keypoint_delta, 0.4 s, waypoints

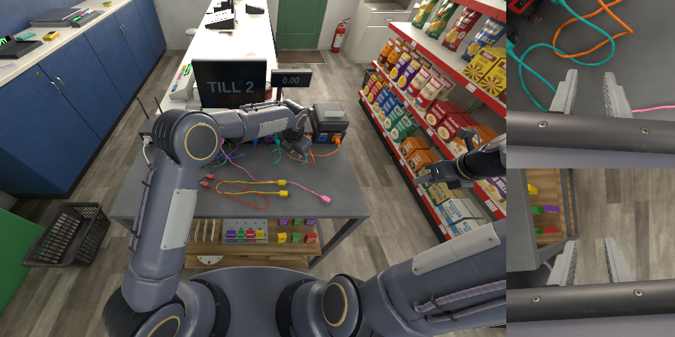R 523 494 340, 0 94 34, 100 0 0, 31. L 159 545 505, 25 94 24, 68 1 -73, 29. Base. Head 0 52. Camera 1506, 0 79 62, 100 0 0

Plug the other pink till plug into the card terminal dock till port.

R500500500500500500500500500 L529504456497500442550501467 B500500500 E500499
